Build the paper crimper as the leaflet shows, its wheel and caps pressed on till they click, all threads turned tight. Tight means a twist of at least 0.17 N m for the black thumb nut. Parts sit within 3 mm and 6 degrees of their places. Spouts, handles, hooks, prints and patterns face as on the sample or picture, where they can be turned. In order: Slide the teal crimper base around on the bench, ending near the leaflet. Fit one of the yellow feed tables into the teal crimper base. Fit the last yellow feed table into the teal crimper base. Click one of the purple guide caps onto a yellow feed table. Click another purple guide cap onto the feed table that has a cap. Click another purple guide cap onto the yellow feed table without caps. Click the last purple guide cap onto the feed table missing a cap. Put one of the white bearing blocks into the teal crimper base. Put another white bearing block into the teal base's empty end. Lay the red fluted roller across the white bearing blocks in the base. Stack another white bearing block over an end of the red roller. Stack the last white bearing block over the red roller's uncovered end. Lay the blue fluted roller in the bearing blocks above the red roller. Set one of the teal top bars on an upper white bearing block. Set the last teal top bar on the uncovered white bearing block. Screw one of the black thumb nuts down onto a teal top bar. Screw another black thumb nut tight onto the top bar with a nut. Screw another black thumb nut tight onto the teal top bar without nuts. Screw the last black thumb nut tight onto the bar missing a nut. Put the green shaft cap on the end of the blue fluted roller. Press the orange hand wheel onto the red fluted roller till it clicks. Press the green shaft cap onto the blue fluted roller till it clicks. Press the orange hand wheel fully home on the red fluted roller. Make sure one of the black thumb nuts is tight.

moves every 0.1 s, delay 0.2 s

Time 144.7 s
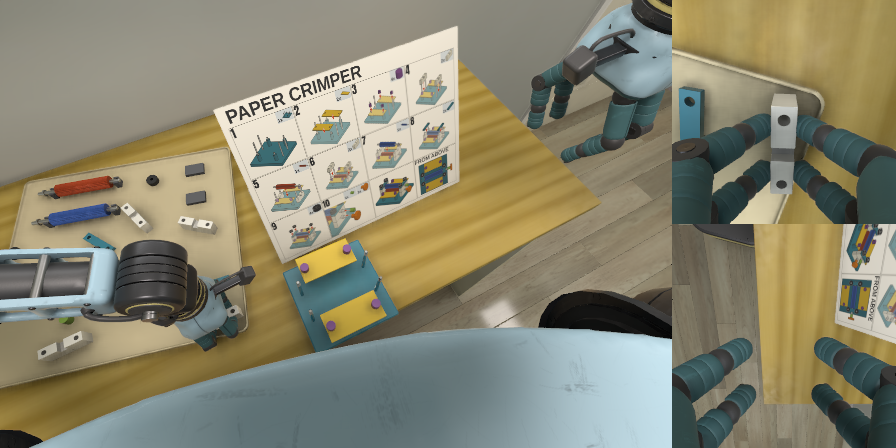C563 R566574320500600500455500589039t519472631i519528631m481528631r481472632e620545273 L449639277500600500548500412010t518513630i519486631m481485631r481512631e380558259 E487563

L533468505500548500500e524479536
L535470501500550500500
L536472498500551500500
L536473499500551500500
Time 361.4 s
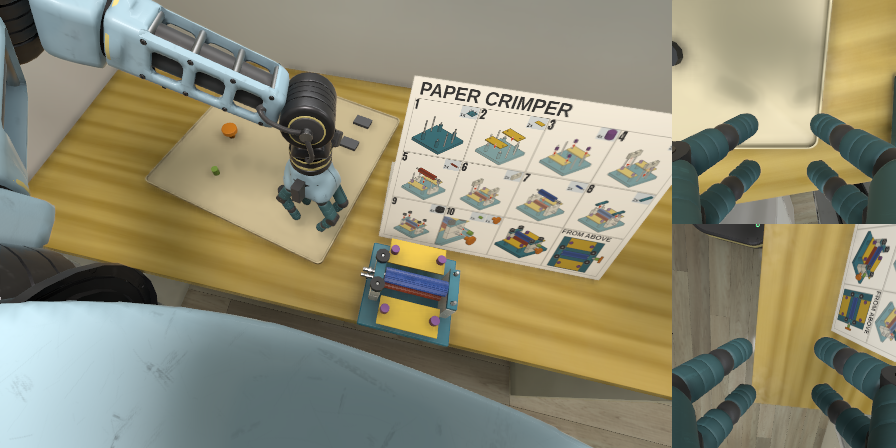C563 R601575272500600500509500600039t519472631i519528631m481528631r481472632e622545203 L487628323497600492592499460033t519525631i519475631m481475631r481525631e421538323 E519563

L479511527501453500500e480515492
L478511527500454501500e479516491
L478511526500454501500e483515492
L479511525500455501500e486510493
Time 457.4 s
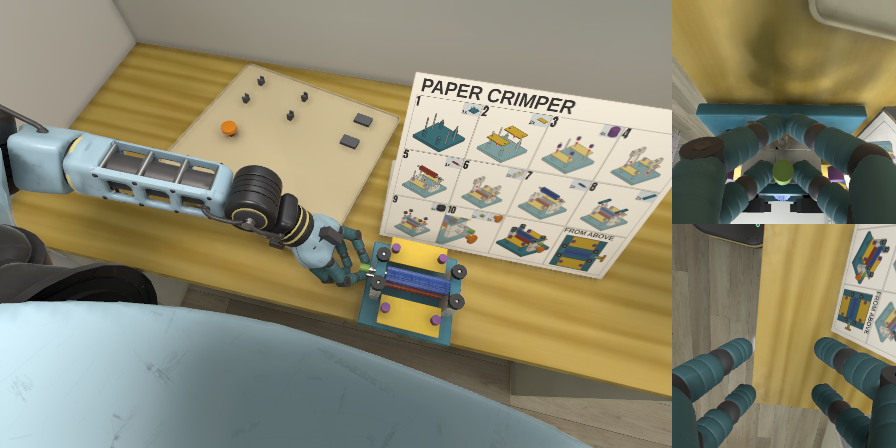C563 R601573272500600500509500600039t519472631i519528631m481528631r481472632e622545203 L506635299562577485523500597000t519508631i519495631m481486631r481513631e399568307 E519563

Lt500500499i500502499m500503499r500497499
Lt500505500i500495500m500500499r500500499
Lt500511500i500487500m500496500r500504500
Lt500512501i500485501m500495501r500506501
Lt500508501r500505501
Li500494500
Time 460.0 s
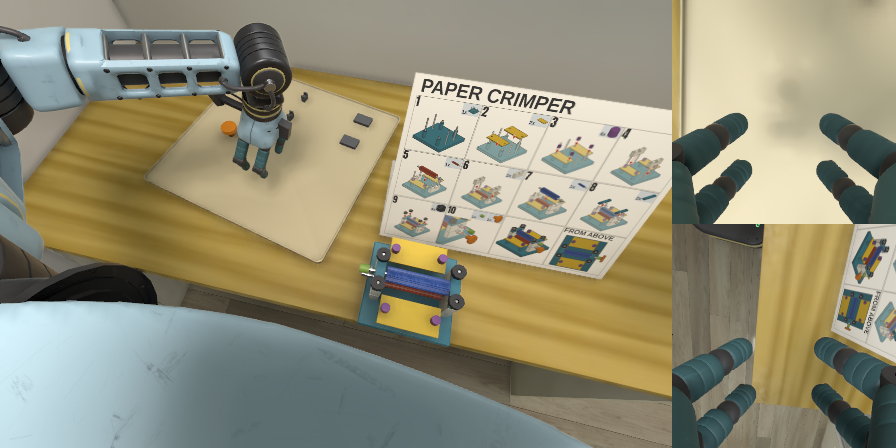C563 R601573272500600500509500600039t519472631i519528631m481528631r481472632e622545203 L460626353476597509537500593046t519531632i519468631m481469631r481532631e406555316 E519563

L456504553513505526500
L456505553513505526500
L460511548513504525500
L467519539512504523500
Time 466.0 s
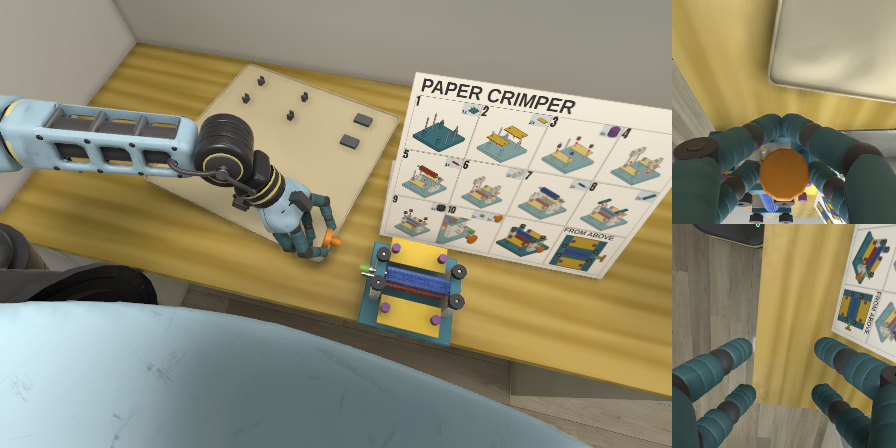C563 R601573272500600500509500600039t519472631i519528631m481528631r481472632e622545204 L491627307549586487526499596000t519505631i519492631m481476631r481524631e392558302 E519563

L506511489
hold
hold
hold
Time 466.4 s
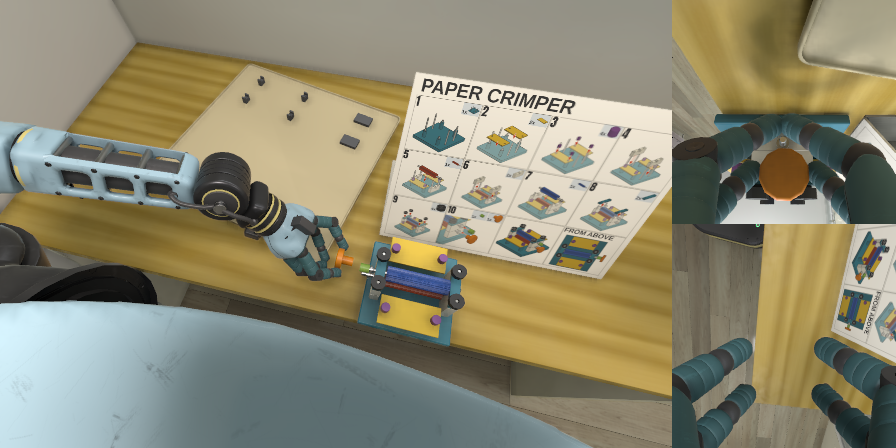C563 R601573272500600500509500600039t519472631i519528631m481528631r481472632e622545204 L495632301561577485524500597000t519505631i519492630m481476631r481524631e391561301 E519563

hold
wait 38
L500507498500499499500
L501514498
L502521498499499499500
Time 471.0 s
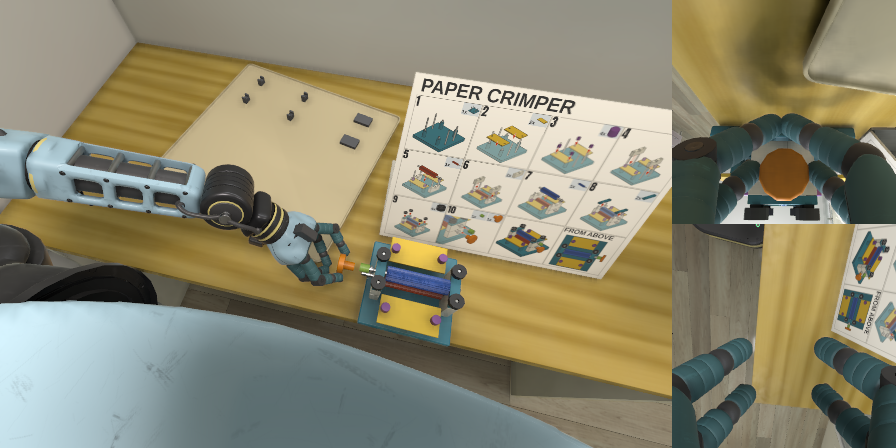C563 R601573272500600500509500600039t519472631i519528631m481528631r481472632e622545204 L496637301563576485523500597000t519505631i519492630m481476631r481524631e392564301 E519563

L505505498
L505502498
L505500498
L505500498
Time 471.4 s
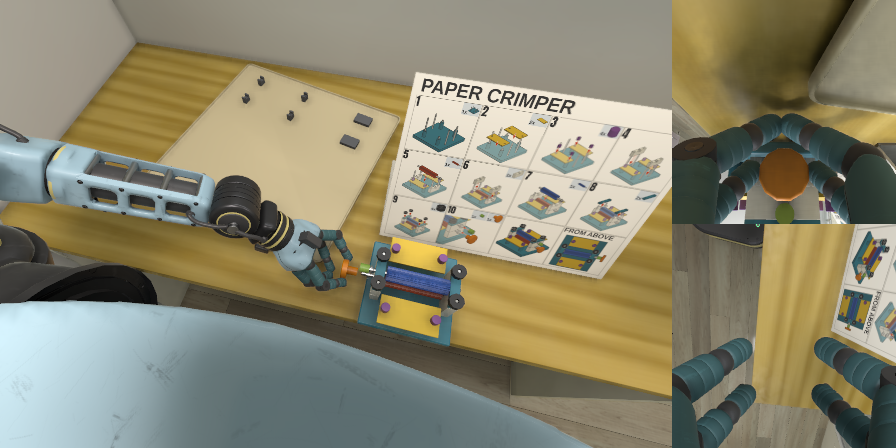C563 R601573272500600500509500600039t519472631i519528631m481528631r481472632e622545204 L498642300563576485522500597000t519505631i519492630m481476631r481524631e394567303 E519563

L506499498
L506500497
L507499497
L506499497
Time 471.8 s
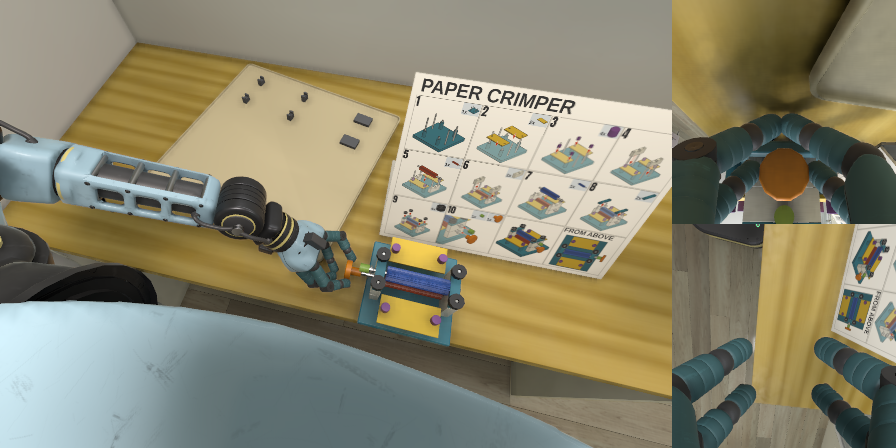C563 R601573272500600500509500600039t519472631i519528631m481528631r481472632e622545204 L500642300563576485522500597000t519505631i519492630m481476631r481524631e396568304 E519563

L506499498i500504499
hold
hold
hold
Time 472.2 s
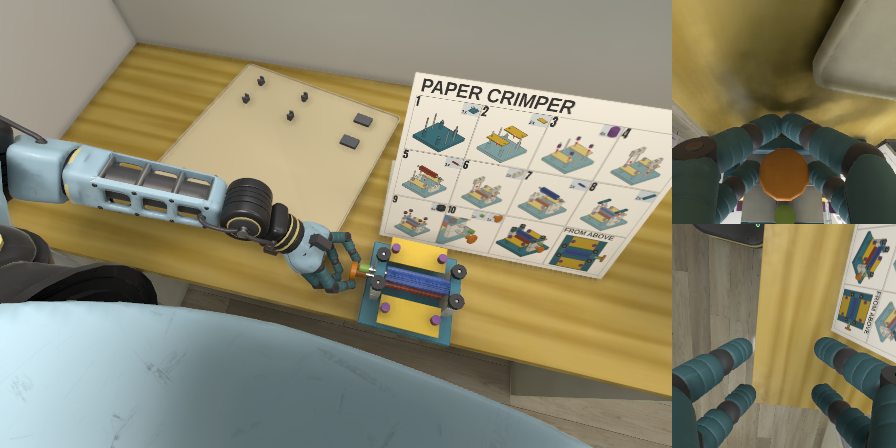C563 R601573272500600500509500600039t519472631i519528631m481528631r481472632e622545204 L502642299563576485522500597000t519505631i519492630m481476631r481524631e397569305 E519563

L500500499
hold
hold
hold
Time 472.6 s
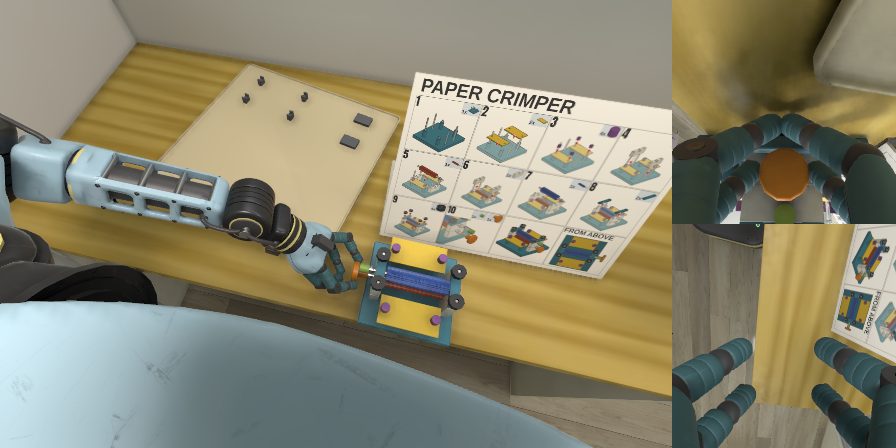C563 R601573272500600500509500600039t519472631i519528631m481528631r481472632e622545204 L503642299563576485522500597000t519505631i519492631m481476631r481524631e398570305 E519563

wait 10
Lt500499499
hold
hold
hold
Lt500498499
hold
hold
hold
hold
hold
hold
hold
R492509501500487498500t500505500i500495500m500494500r500506500 Lt500499500i500502499m500506499r500494499
R485519503500473495500 L499498499t500508501i500494500m500502499r500498499
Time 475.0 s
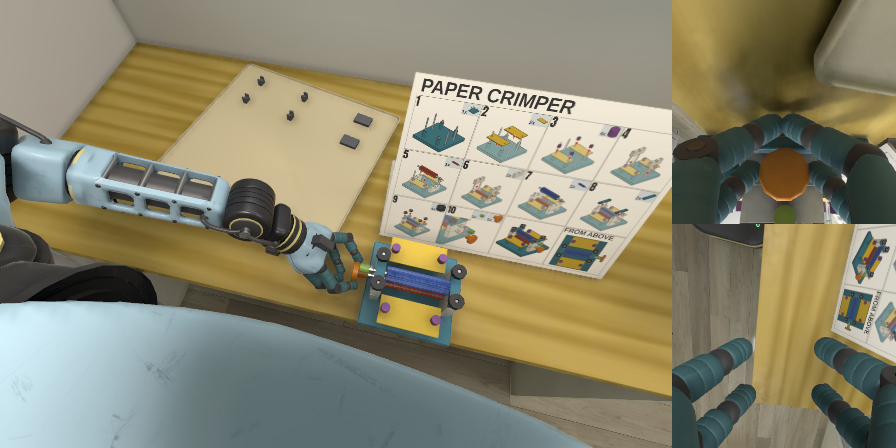C563 R601573272500600500509500600039t519472631i519528631m481528631r481472632e622545204 L503642299563576485522500597000t519505630i519492630m481476631r481524631e398570305 E519563

R479527505501461493500t500505500i500495500r500506500 L499491499t500521501i500481501m500496500r500504500
R477531507502456492500i500498500m500499500r500502500 L498483500t500526500i500476501m500493500r500507500
R477532509503454493500t500504499i500494499m500493498r500507498 L491476502501500503500m500493500r500507500
R479532512503453493500t500503500i500497500m500498500r500502500 L482476504502501506500t500498499i500500499m500504500r500496500
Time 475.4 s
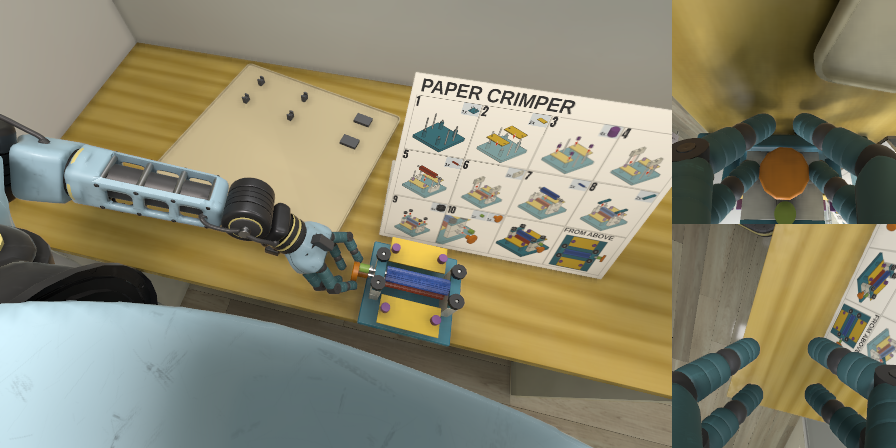C563 R597579273505600501482500598030t519477631i519523631m481522631r481477632e622545205 L502641299563576485522500597020t519519632i519482631m481475631r481526631e397569305 E519563

R483532518504453493500t500504499i500493498m500492498r500508498 L476485505502501508500t500496500i500505499m500505500r500495500
R486533524505453494500t500499500i500500501m500501500r500501500 L475495505502502509500t500494500i500505500
R487533528506453495500t500500501r500499500 L481502504t500496500i500504500m500505500r500495500
R487533529507453496500t500499501i500502501m500503501 L488503502t500495500i500504500m500504500r500495500
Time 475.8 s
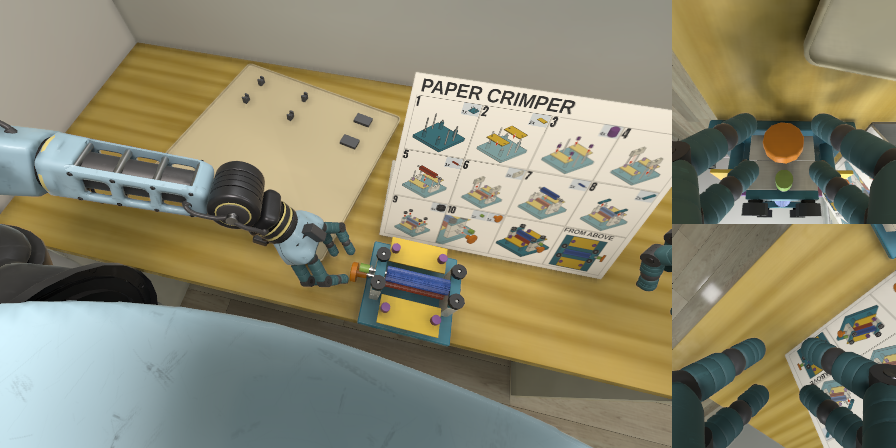C563 R591589278511599508437501578021t519481630i519518630m481518630r481482631e623546207 L497635300559580486523500597033t519525631i519475631m481475631r481526631e394565303 E519563

R486533526508453496500 Lt500499500i500502500m500502500r500498500
R485533522509453497500 L497501499500500501500t500495499i500509498m500508498r500492498
R483533517509453498500 L499500499t500497499i500504499m500504499r500496499
R481532512509453499500 Lt500492498i500511497m500511497r500489497
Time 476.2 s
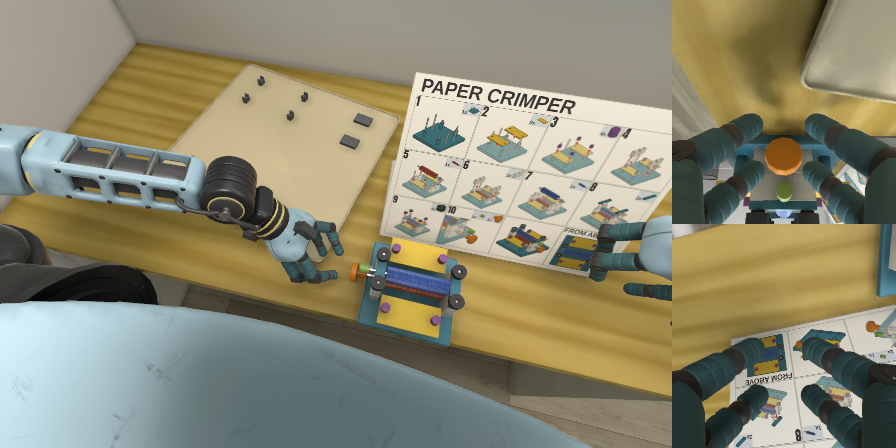C563 R587600287508598520407500538023t519480631i519520631m481520631r481481631e624548211 L494635301555582486524500597026t519522631i519479631m481479631r481521631e392563301 E519563

R479532506509454500500 Lt500501501i500497501m500498501r500502501
R477533500509454501500
R474533494509454503500 Lm500494502
R471533488508453504500
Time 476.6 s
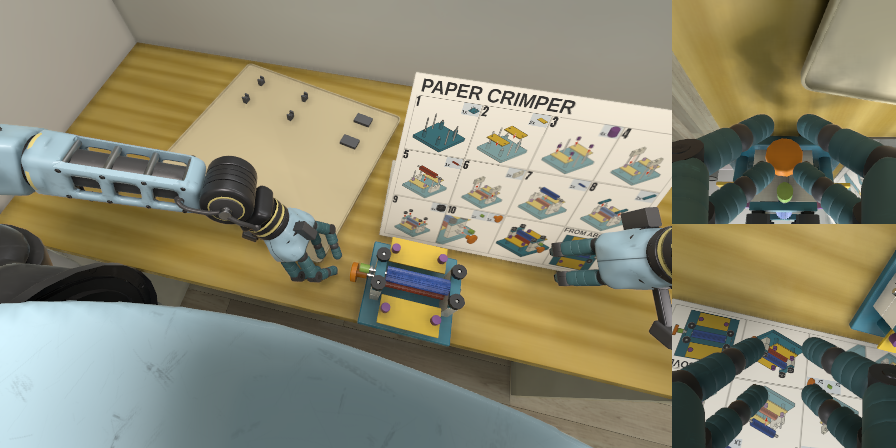C563 R581610291497595530401500488023t519480631i519520631m481520631r481480631e624550211 L493635301554583486524500597016t519517630i519484630m481485630r481516630e392563301 E519563

R466533482508453505500
R463533478507453505500
R465533482507454506500
R469533490506454507500e503510521
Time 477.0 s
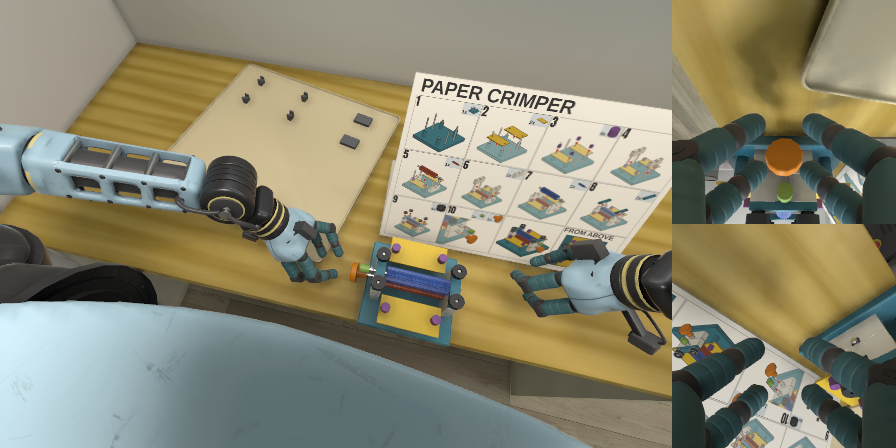C563 R571620288477592531419500442023t519480631i519520631m481520631r481480631e623551208 L493635301554583486524500597023t519520631i519480631m481480631r481519631e392563302 E519563

R474531498505455507500
R479528503504458507500
R485520504503469505500
R491512502
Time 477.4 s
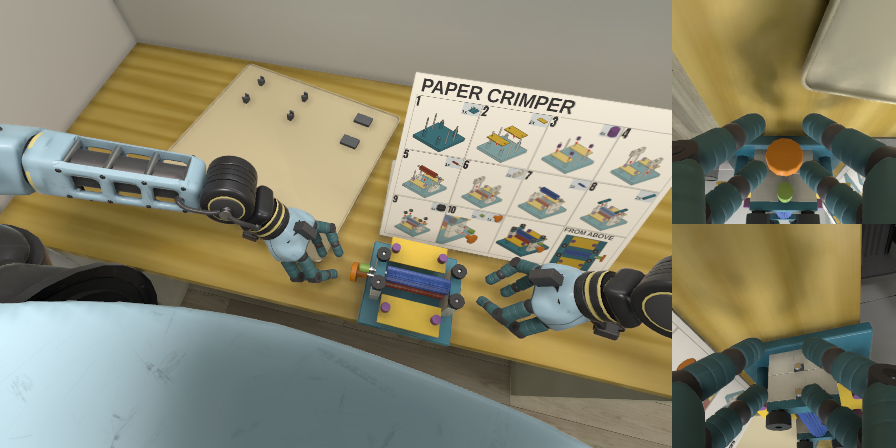C563 R561630284458589520456499410023t519480631i519520631m481520631r481480631e624554212 L494635301554583486524500597023t519520631i519480631m481480631r481520631e392563302 E519563

R496505500501492501500
R498502499
hold
hold
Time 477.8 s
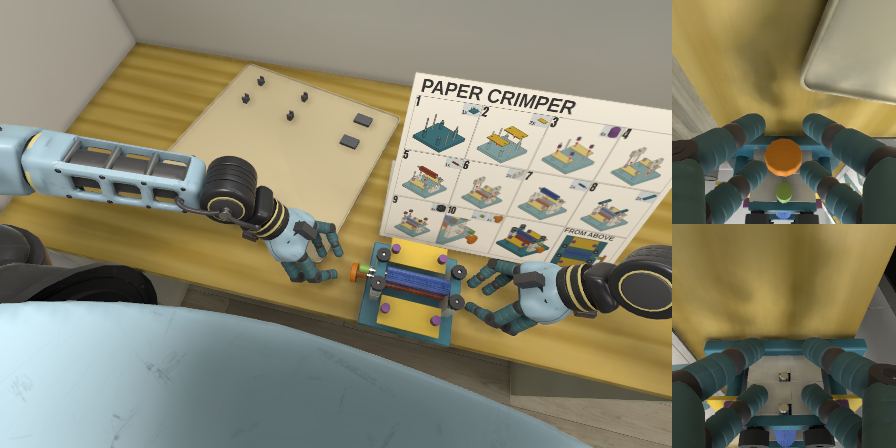C563 R558635285451587512476500403023t519480631i519520631m481520631r481480631e624557219 L493635301554583486524500597023t519520631i519480631m481480631r481520631e392563301 E519563

hold
R498502500 L502505499t500495500i500505500m500505500r500496500
R495505500 L505511498
R494507500 L508515497t500494500i500505500m500505500r500496500e511507510
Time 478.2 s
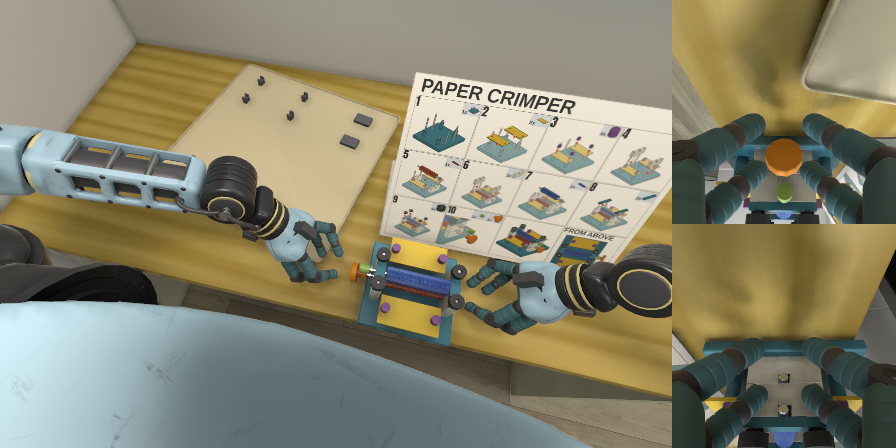C563 R558635285452587512476500403023t519480631i519520631m481520631r481480631e624557220 L493636301554583486524500597023t519520631i519480631m481480631r481520631e392563301 E519563

R493507500 L510516497t500494500i500505500m500505500r500496500e512509510
R494504501 L510511497t500494500i500505500m500505500r500496500
R495502500 L509506497t500494500i500505500m500505500r500496500
R495500500 L506502497t500494500i500505500m500505500r500496500
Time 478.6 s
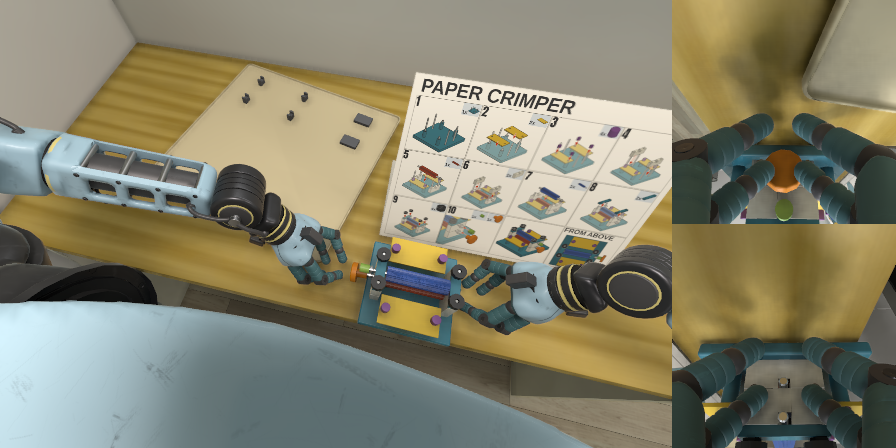C563 R557637285452587512476500403023t519480631i519520631m481520631r481480631e624558221 L496640301554583486524501597010t519512631i519486631m481486631r481515631e395565304 E519563

R495500500 L505501497t500495500i500505500m500505500r500496500
R495500500 L506500497i500505500m500505500r500496500
R495500500 L507500497i500505500m500505500r500496500
R495500500 L508499497r500496500
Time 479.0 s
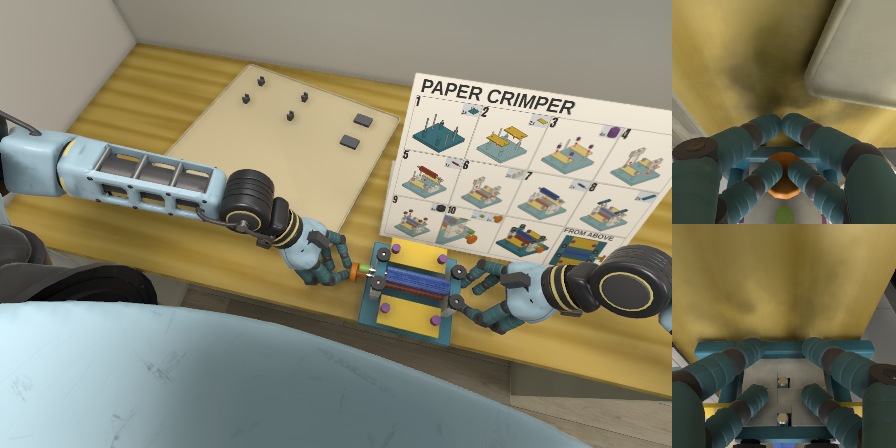C563 R555637286452587512476500403023t519480631i519520631m481520631r481480631e623559223 L498641300554583486524500597000t519506632i519491631m481492631r481510631e397567305 E519563

R493499501 L510499497r500495500
R491500502 L512499496t500496498i500506497m500504498r500496498
R490500502r500499501 L514499496t500495498i500507497m500506498r500495498
R489499502 L514499495
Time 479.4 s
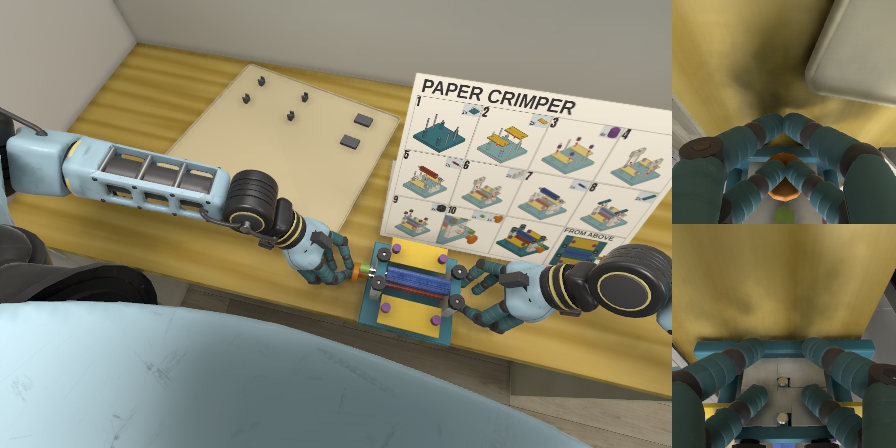C563 R555637286452587512476500403023t519480631i519520631m481520631r481480630e624559223 L499641300554583486524501597000t519506632i519493632m481494632r481508632e398568306 E519563

Lm500506498
Rm500499501
Rr500498502
Li500506497
Rm500498501 Lt500496498
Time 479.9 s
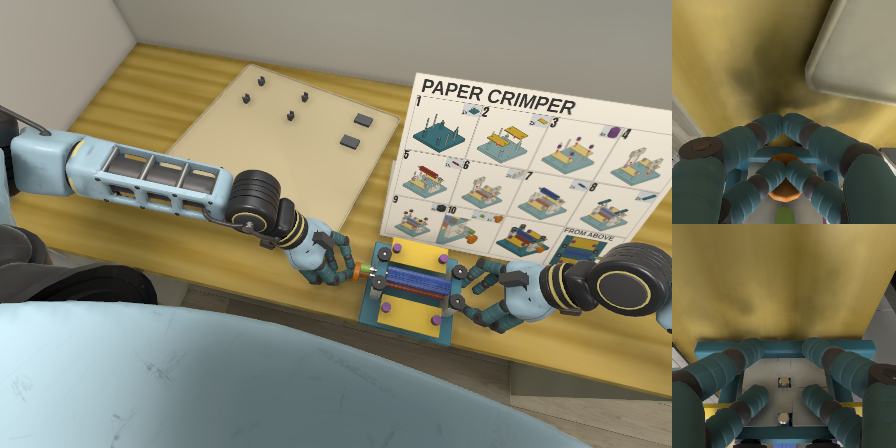C563 R555637286453587512476500403023t519480631i519520631m481521631r481481630e624559223 L500641300553584487523501597000t519505632i519493632m481494631r481509631e399568306 E519563

R488500501r500497502 L511499496
R490500501 L507499497
R492500500 L502499498t500497498i500506497
R495500500r500497502 L497499499i500505497
R497500499 L493497500
L493487500
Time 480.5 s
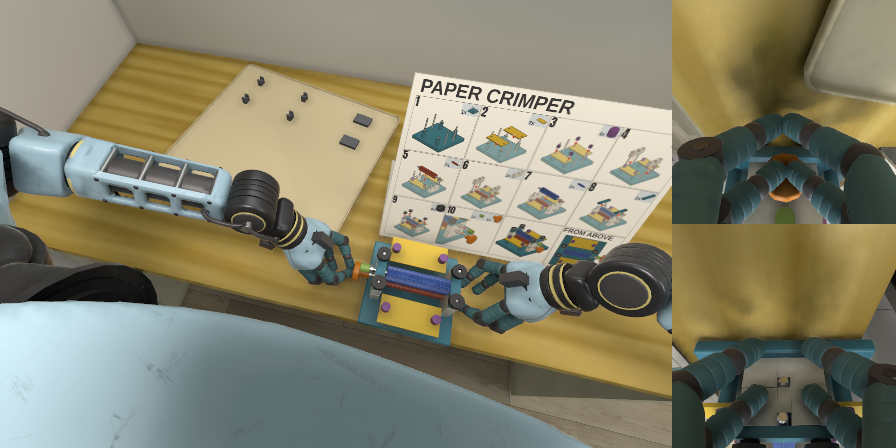C563 R555637286452587512476500403023t519480631i519520631m481520631r481480631e623559223 L499641300554583487524500597000t519505631i519493631m481494631r481509631e398568306 E519563

R498500499r500497501 L494477500i500505498r500495498
L499476501t500498499
Rr500498500 L505482500
L509490500
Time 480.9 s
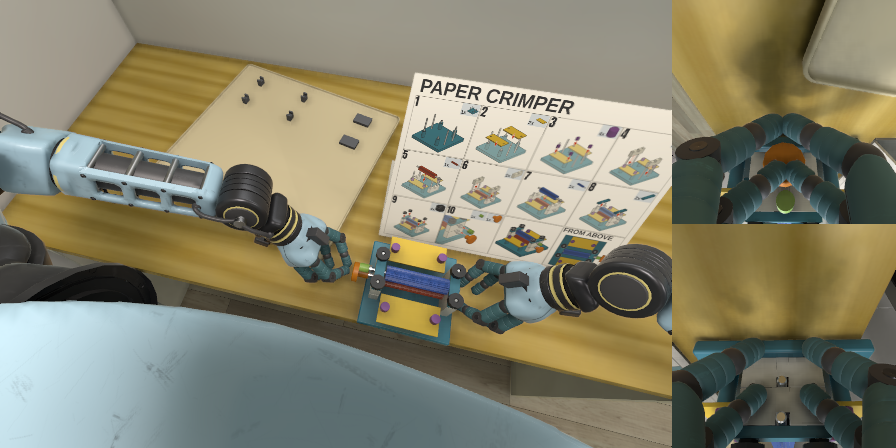C563 R555637286452587512476500403023t519480631i519520631m481519632r481479632e623559223 L498637300554583486524500597000t519505631i519493631m481495631r481508631e396566305 E519563

L510496498500500500500i500504498m500504498
Rm500501500 L508499497r500496498
Rm500501499r500499500 L506500497
R498500499 L506500497
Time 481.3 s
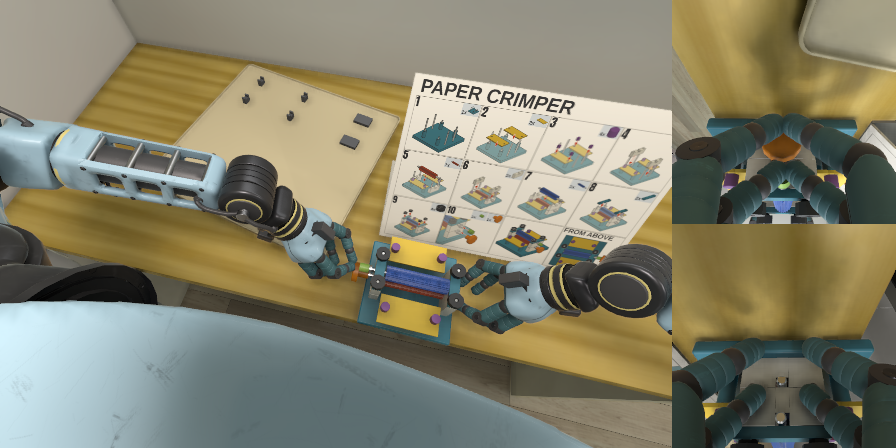C563 R555637286452587512476500403023t519480631i519520631m481519632r481479632e623559223 L501634300554583486524500597000t519506631i519493631m481495631r481508631e397566306 E519563

R497500500 L507500498e508501507
R495500500m500501500r500500499 L508499497
R494499501 L510499497
R492499501r500501500 L512499497
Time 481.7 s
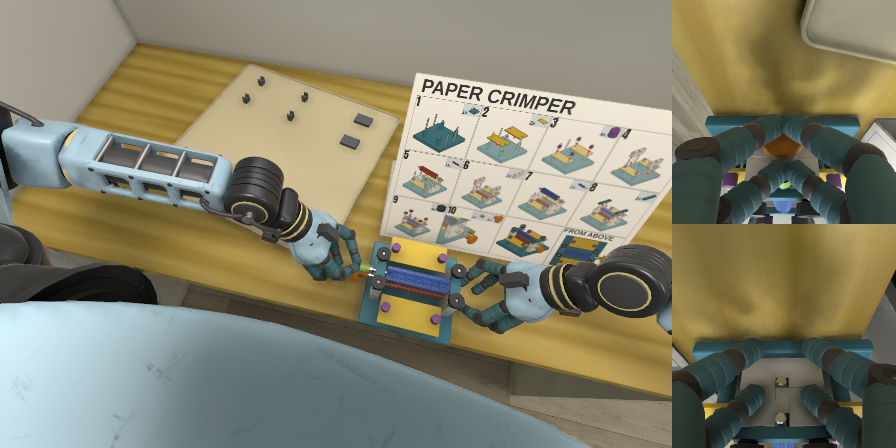C563 R555637286452587512476500403023t519480631i519520631m481519631r481478631e624559223 L502634300554583486524500597000t519506631i519493631m481496630r481508631e399567307 E519563

R490499501 L513499497m500503499
Rm500501501 L513499497
Rr500502500 Lm500502500r500496498
hold
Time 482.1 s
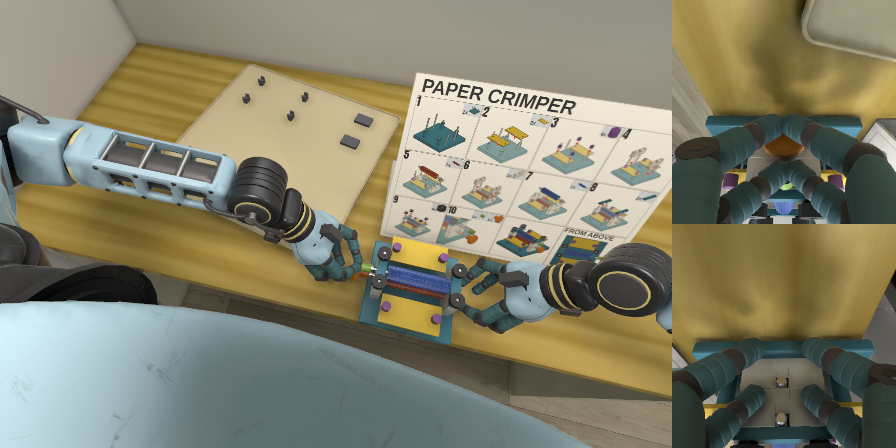C563 R556637286453587512475500403023t519480631i519520631m481520630r481479631e624559223 L503634299553583486524501597000t519506631i519493631m481497629r481509631e400567308 E519563

L512498496
Rm500501502 Lt500498499m500501501
Rr500503501
L511498497m500500501
R490500501 L506498498r500496498
R492500500 L501498499t500499499i500503499r500496499
R495500499m500502501r500504500 L498498500t500503499i500498499m500495502r500500499
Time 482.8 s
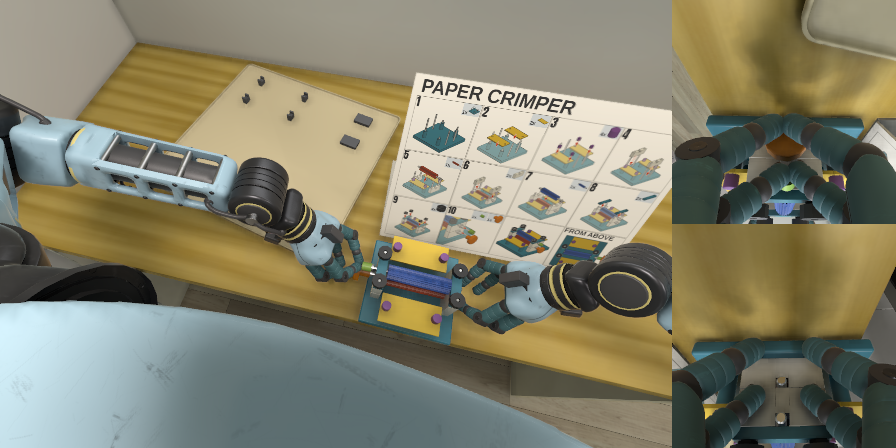C563 R556637286453587512475499403023t519480631i519520631m481519631r481478631e624559223 L503634299553584486524501597000t519506631i519493631m481498628r481510631e400567308 E519563

R498500499 L496499501t500512500i500490500m500486503r500508500
R500500498 L499499500t500516501i500484501m500481503r500513501
R504499497r500504499 L504500498i500486501m500481503
R511496495 L508500497i500492500
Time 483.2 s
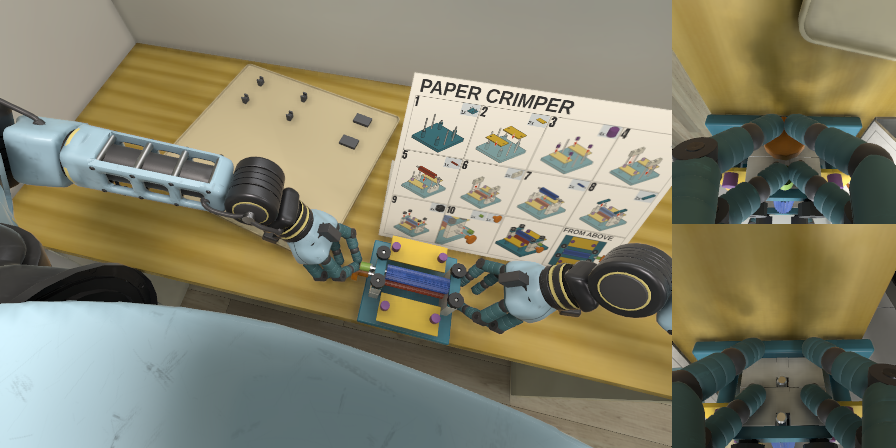C563 R555637286452587512475500403023t519480631i519520631m481520632r481479632e623559223 L502634300554583486524500597003t519510630i519491630m481495628r481511630e399566307 E519563

R520491494t500495500i500505500m500505500r500495500 L509500497t500502500m500496501r500502500
R528479492t500483500i500517500m500516499r500481500 L508500497
R532467491t500483500i500517500m500516499r500480500 L505500498t500495500i500504500m500505500r500495500
R532456491 Li500509500
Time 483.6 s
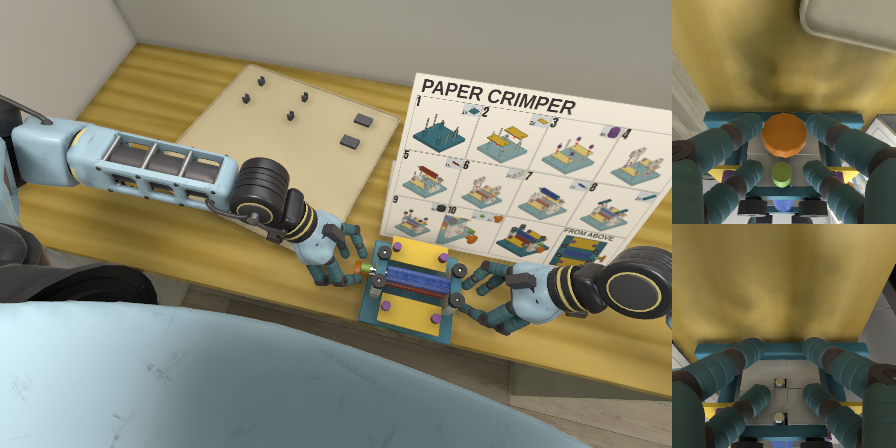C563 R558636285452587512476500403025t519479631i519521631m481522632r481482631e624558220 L504634299554583486524500597028t519522631i519478631m481477631r481522631e401568309 E519563

R529451491 Lt500495500i500506501m500505500r500495500
R524454492 Lt500495500i500504500m500505500r500495500
R519461494 L498499500t500495500i500504500m500506500r500495500
R512473496i500501500 L497499500t500496498i500505498m500505498r500495498
